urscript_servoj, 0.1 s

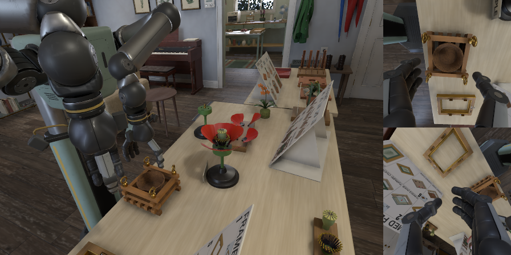R joints 138 48 -135 97 -80 28 -14, 529 -373 320, 1 1 -100, -80 59 0, 21, tips 0 -20 145, 23 18 147, 0 19 147, -23 18 147. L joints 109 -11 -110 94 -65 18 10, 409 -127 168, -2 1 -100, 100 -9 -2, 105, tips 0 62 145, 23 -59 147, 0 -61 146, -23 -60 147. Torso joints 744. Base. Camera 836 -602 607, -40 78 -48, 91 42 -7
servoj([2.4065, 0.8450, -2.3479, 1.7003, -1.3993, 0.4933, -0.2435]) # right
rq_move(214) # right
set_thumb([0.000, -0.020, 0.145]) # right
set_index([0.023, 0.018, 0.147]) # right
set_middle([0.000, 0.019, 0.147]) # right
set_ring([-0.023, 0.018, 0.147]) # right
servoj([1.9101, -0.1898, -1.9208, 1.6392, -1.1360, 0.3225, 0.1806]) # left
rq_move(43) # left
set_thumb([0.000, 0.062, 0.145]) # left
set_index([0.023, -0.059, 0.147]) # left
set_middle([0.000, -0.061, 0.146]) # left
set_ring([-0.023, -0.060, 0.147]) # left
set_torso([0.744])
set_base([0.000, 0.000, 0.0000])

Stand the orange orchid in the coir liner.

set_thumb([0.000, -0.019, 0.145]) # right
rq_move(26) # left
set_thumb([0.000, 0.069, 0.146]) # left
set_index([0.023, -0.081, 0.142]) # left
set_middle([0.000, -0.067, 0.147]) # left
set_ring([-0.023, -0.078, 0.142]) # left
set_base([0.000, 0.000, 0.0001])
